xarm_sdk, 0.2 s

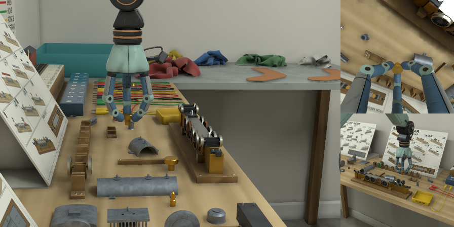R 538 66 61, -1 0 -100, -24 97 0, 19, tips 0 -17 146, 15 10 146, -15 9 146. Base. Camera 340 1053 304, 10 -97 -23, -99 -11 3
arm.set_servo_cartesian([537.6, 65.7, 61.2, -179.8, -0.5, -165.9])
arm.set_gripper_position(115)
arm.move_thumb(0.0, -17.4, 145.7)
arm.move_index(14.8, 10.1, 146.1)
arm.move_middle(-15.1, 8.9, 146.0)
base.move(0.0, 0.0, 0.0)

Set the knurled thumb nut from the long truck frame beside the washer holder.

arm.set_servo_cartesian([537.3, 65.9, 35.9, -179.8, -0.2, -165.7])
arm.set_gripper_position(26)
arm.move_thumb(0.0, -8.3, 141.6)
arm.move_index(2.1, 2.8, 139.1)
arm.move_middle(-2.9, 2.6, 139.9)
